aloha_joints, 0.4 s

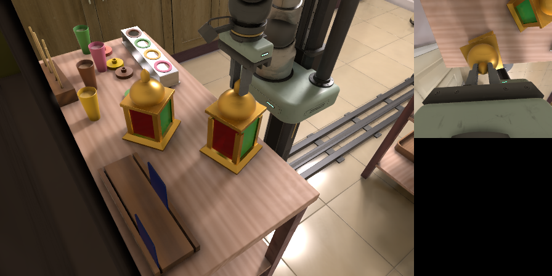R joints -32 13 1 90 0 76 33, 444 263 219, 1 1 -100, 1 -100 -1, 21. Torso joints 515. Camera 824 664 632, -41 -55 -73, -82 57 3
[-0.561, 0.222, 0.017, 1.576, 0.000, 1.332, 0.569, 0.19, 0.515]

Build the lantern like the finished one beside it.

[-0.557, 0.209, 0.020, 1.629, 0.004, 1.301, 0.551, 0.00, 0.515]
